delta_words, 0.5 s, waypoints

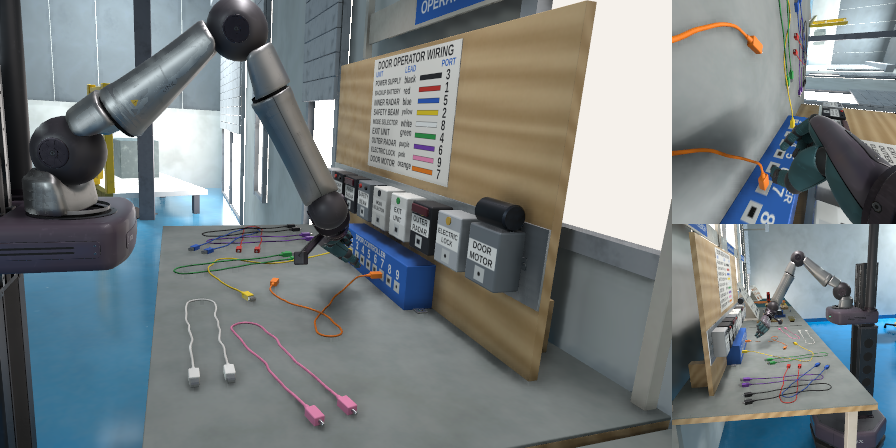R 51 316 1083, 62 67 41, -55 0 83, 16, tips 16 25 124, 15 69 126, 7 43 74, -10 41 65, -22 39 60. Base. Camera 392, 1 21 98, 100 -6 0

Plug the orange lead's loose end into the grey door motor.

R left 134 up 9 near 14 tipaway 2 ccw 39 tipright 1 close 1t500500500i499499500m500500500r500499501l500500499
